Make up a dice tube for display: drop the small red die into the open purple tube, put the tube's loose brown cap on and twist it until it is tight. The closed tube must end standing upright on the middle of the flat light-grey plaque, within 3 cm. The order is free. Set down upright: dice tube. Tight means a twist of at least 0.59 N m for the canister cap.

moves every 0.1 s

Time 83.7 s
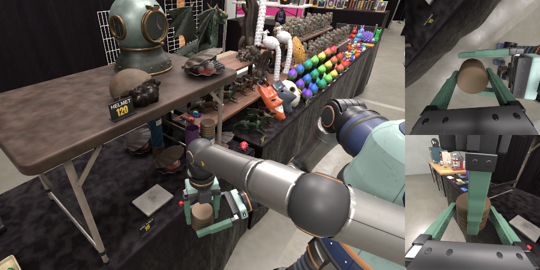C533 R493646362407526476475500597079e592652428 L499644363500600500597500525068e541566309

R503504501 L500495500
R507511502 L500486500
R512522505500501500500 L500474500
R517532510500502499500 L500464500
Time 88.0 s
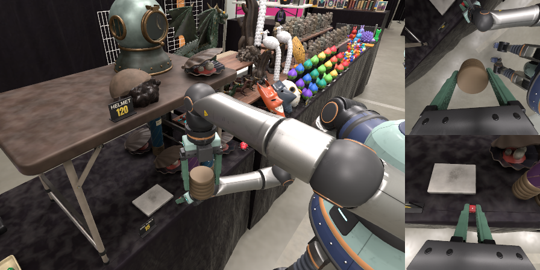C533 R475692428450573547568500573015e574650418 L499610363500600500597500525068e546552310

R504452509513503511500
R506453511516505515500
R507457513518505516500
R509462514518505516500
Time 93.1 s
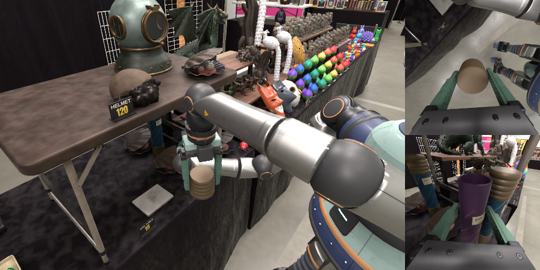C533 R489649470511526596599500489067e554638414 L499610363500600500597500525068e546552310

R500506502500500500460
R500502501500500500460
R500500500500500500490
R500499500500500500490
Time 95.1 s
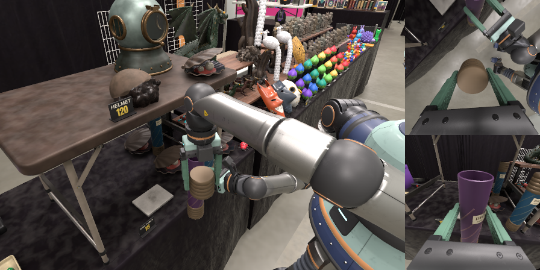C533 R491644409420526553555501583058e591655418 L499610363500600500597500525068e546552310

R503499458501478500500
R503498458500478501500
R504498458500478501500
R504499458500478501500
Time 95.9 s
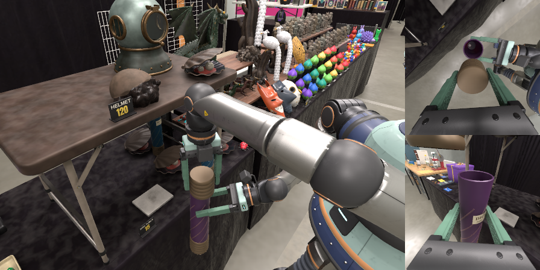C533 R495644373404526494494501600058e594652430 L499610363500600500597500525068e546552310

R505499470500484501500
R504499475500487500500
R503499482500491500500
R502499488500494501500
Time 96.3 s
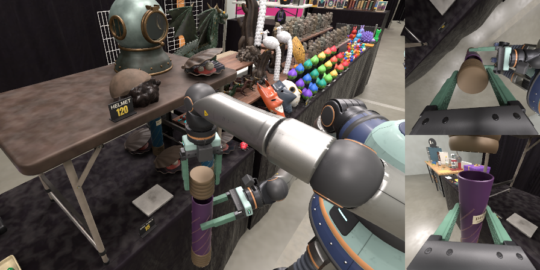C533 R496644363406526477477500597058e591650433 L499610363500600500597500525068e546552310

R501500494500497501500
R500500498500499500500
hold
hold
hold
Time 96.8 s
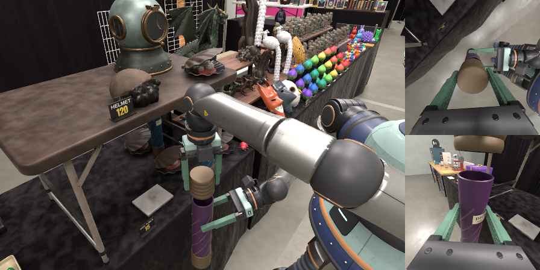C533 R496644362407526476475500597058e590649434 L499610363500600500597500525068e546552310

L501505500
L501511500
L501513500
L500512500
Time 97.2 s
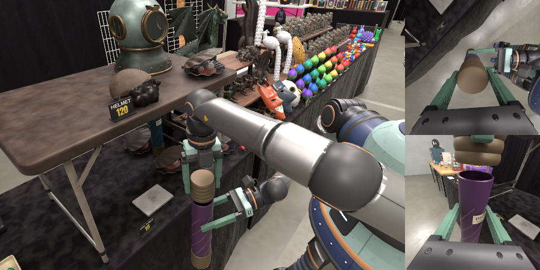C533 R496644362406526476475500597058e590649434 L499614363500600500597500525068e546553309

L500511500
L500511500
L500510500
L500509500
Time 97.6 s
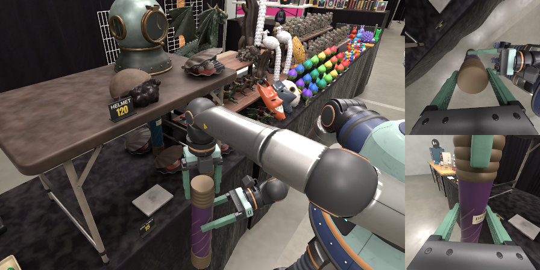C533 R496644362406526476475500597058e590649434 L499619363500600500597500525068e545555309

L500505500
hold
hold
L500503500
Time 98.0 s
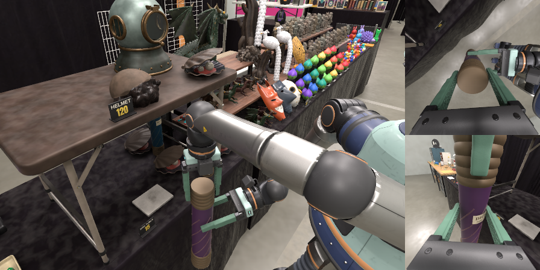C533 R496644362406526476475500597058e590649434 L499620363500600500597500525068e544556309

L500505500
L500504500
hold
hold
hold
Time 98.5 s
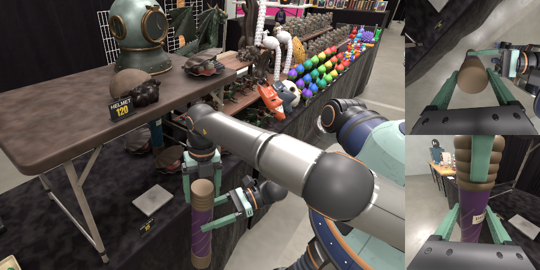C533 R496644362406526476475500597058e590649434 L499622363500600500597500525068e544556308

L501506500
L501511500
L500515500
L500516500e499504500
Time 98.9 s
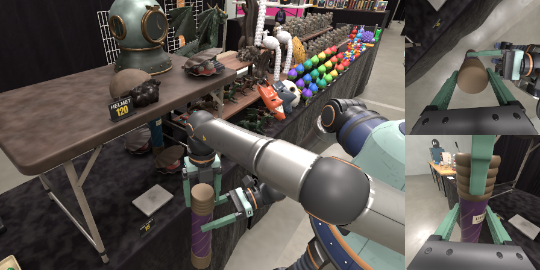C533 R496644362406526476475500597058e590649434 L499627363500600500597500525068e543558308

L500514500e499503500
L501510500500502500500e499503500
L500506500501513500500e499502499
L501503501501526500500e498503498
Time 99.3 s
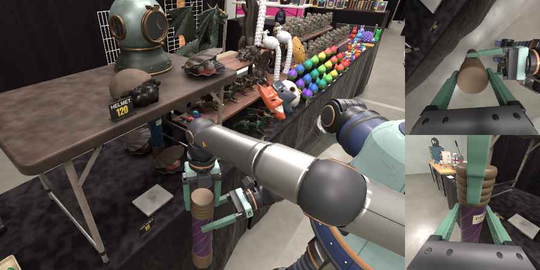C533 R496645362406526476475500597058e590650434 L499630363500600500599500512068e543559308

L501501501501540500500
L501502501501550500500
L501502501501555499500e497507496
L501503501501557499500
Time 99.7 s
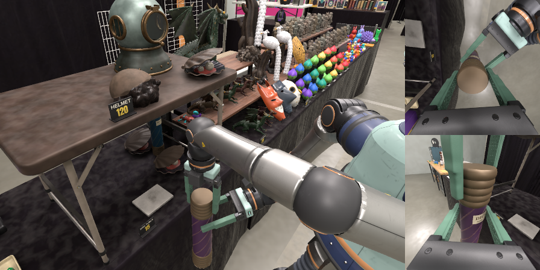C533 R496645362406526476475500597058e590649434 L499630363500600499582499443068e542562307

L500502501502556500500
L500502501502556500500e497505496
L500502501502556499500
L501502502502557499500
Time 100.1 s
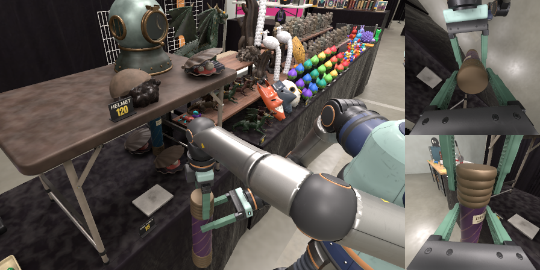C533 R496645362407526476475499597058e590649434 L499630362500600498513498401068e541564306

L501502502502556500500e497505496
L500502502502556500500
L501502502502557499500
L501502502502556499500e498505497
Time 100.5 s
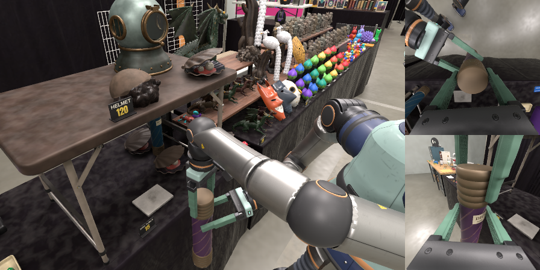C533 R496645362407527476475500597058e590649434 L499630362500600498436498423068e540566305

L501502502502556499500
L501501503502557499500
L501501503502556499500e498504498
L501502502503555498500
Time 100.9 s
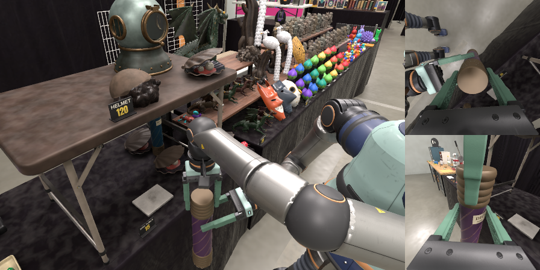C533 R496644363406526476475500597058e590650434 L499630362499600498400499496068e540568305

L501502502502556498500
L502502502502556499500e498504498
L502501503502557499500
L502501503502555499500
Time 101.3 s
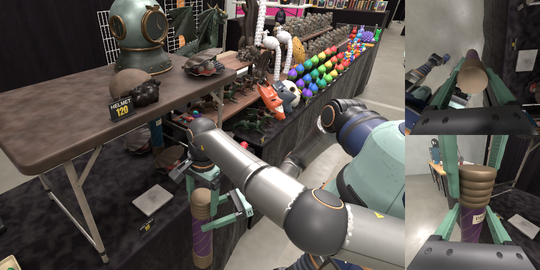C533 R497644362406526476475500597058e590650434 L499630362499600498430500571068e539569304

L502502502502550498500e499504498
L502502502502542498500
L502501502501536499500
L502501502501529499500
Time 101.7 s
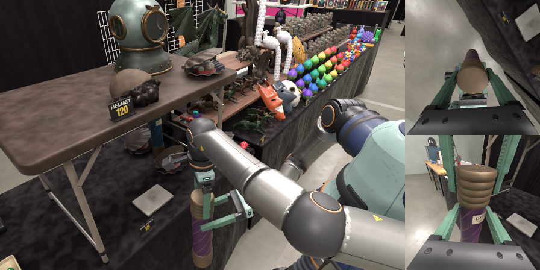C533 R496644363406526479478500598058e590650432 L499630363499600499476501597068e539571304

L502501501501519499500
hold
hold
hold
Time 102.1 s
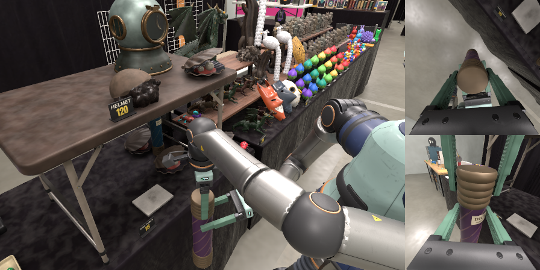C533 R496644363406526479478499598058e590650432 L499630363499600499485501599068e539571305

L501501501502513499500
L501501501502520499500
L500501501501515500500
L501501501501507500500
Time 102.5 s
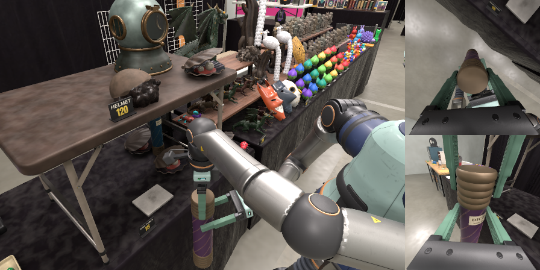C533 R496645362406526478477500597058e590650432 L499630363499600499502501600068e539572305

hold
hold
L500500501502520499500e500498498
L500500501502535499500
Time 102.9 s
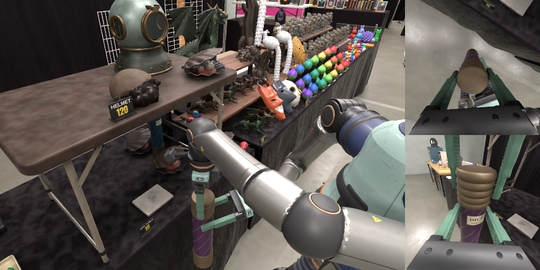C533 R496644363406526478477500597056e590650433 L499630363500600499520501598068e539571304

R500499499499498500490 L500500501501526499500
R501499498499497500490 L501500500501514499500
R501499498499496501490
hold
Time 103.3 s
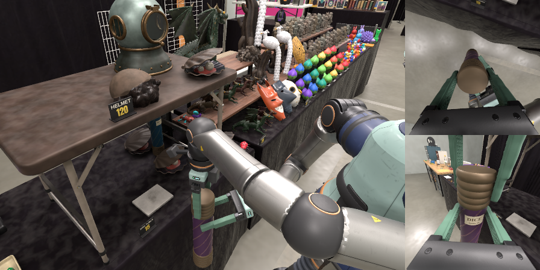C533 R496644363406526480479499598058e590650431 L499630363500600499533501595068e539571305

hold
hold
L500501501501504500513
hold
hold
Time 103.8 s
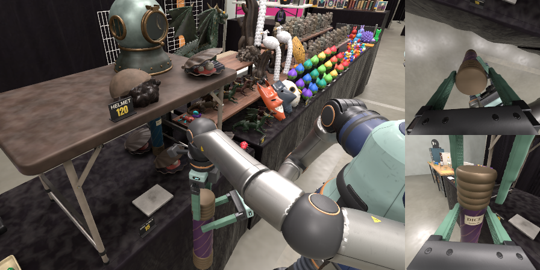C533 R497644362406525476475500597057e590650433 L499631363500600499535501594080e539572305

R500500502500499500500
L500495499
L500487499
L500477499
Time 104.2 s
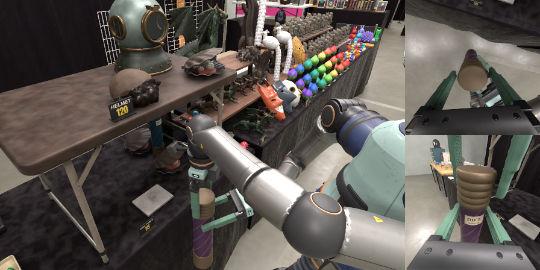C533 R497644362407526475474501597057e590649434 L499627363500600500536500593080e539571304

L501467499
R497500504 L507462495
R492500509500501500500 L517463488e503476480
R485499517 L526471480
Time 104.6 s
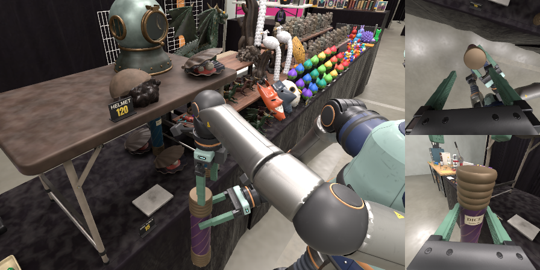C533 R494644365406526476475501597057e590649435 L504611359499600500536500593080e540562300

R479498525501502500500 L531483476
R474496532 L531492477
R471495536500502500500 L526495481
R468492539500503501500e489483520 L520496486
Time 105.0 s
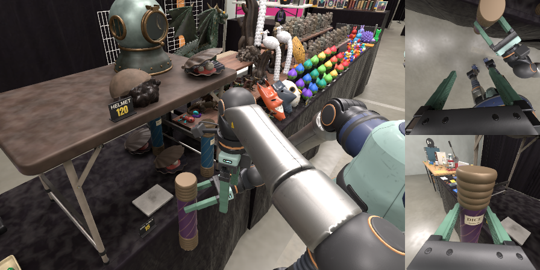C533 R482643380406526479478501598057e585643444 L516607350499600500536500593080e541558285

R468491539500503501500e489483518 L515498490
R468490538501502500500e488481518 L509499494
R468489539501502500500
R468491538500503500500
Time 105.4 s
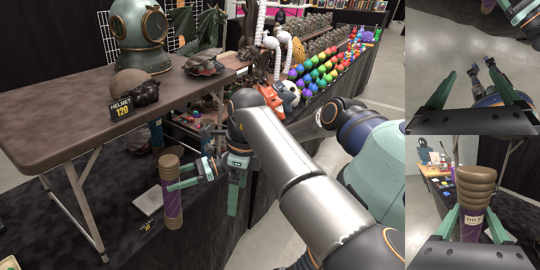C533 R468638397405526483482500598057e580634452 L519607348500600500536500593080e541557281

R468495539500503500500
R467500539500503500500
R467504539
R470507536501502500500
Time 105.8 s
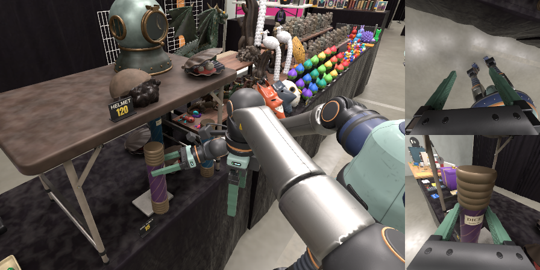C533 R454638415404526486486500599057e574627457 L519607348500600500536500593080e541557281

R472508534501503500500 L500500499
R476508528
R480508523500502500500
R487509517
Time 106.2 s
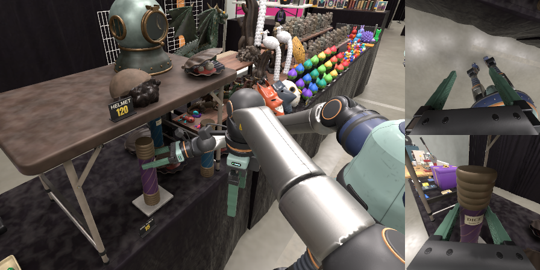C533 R444642427404526490489500599057e569624457 L519607348500600500536500593080e541557281

R492511510
R496513505
R498512501
R500508500
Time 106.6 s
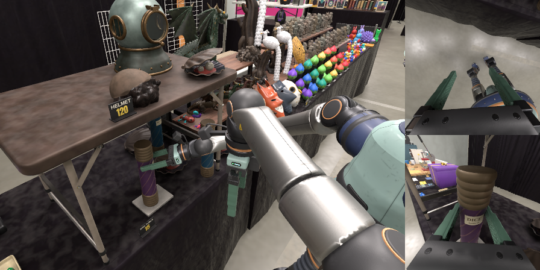C533 R442647429404526490489500599057e568625455 L519607348500600500536500593080e541557281

R501503500
hold
hold
hold
R500500499500500500522
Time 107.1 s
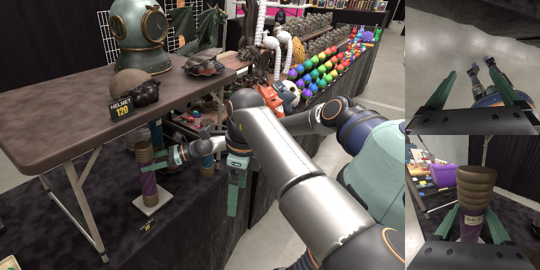C533 R442647429404526490490500599057e568625455 L519607348500600500536500593080e541557281

hold
R500500500
hold
hold
